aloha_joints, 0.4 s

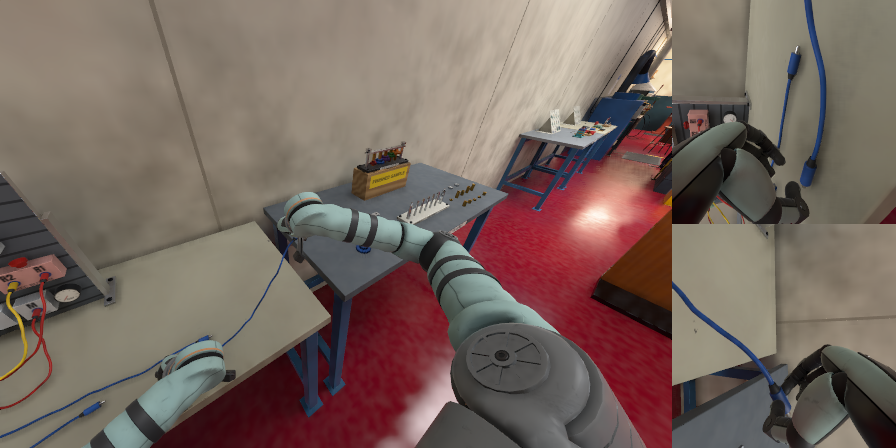R joints 51 59 -37 112 64 -101 46, 556 -289 247, 24 -52 -82, 91 41 1, 3, tips 15 27 91, 15 49 92, 6 37 55. L joints 48 17 -63 85 45 -131 101, 484 105 27, -3 58 -81, -100 -5 0, 13, tips 15 -22 91, 14 -57 92, 6 -37 62. Torso joints 291. Base. Head -38 31. Camera 106 -56 637, 64 -52 -57, -61 -79 5
[0.837, 0.289, -1.092, 1.479, 0.790, -2.279, 1.764, 0.16, 0.015, -0.022, 0.091, 0.014, -0.057, 0.092, 0.006, -0.037, 0.062, 0.896, 1.027, -0.637, 1.949, 1.110, -1.758, 0.795, 0.03, 0.015, 0.027, 0.091, 0.015, 0.049, 0.092, 0.006, 0.037, 0.055, 0.291, 0.000, 0.000, 0.000, -0.656, 0.541]

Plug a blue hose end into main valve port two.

[0.829, 0.265, -1.125, 1.393, 0.743, -2.204, 1.781, 0.15, 0.015, -0.022, 0.091, 0.014, -0.057, 0.092, 0.006, -0.037, 0.061, 0.896, 1.027, -0.637, 1.950, 1.110, -1.758, 0.795, 0.00, 0.015, 0.030, 0.089, 0.016, 0.045, 0.090, 0.005, 0.037, 0.055, 0.291, 0.000, 0.000, 0.000, -0.656, 0.541]
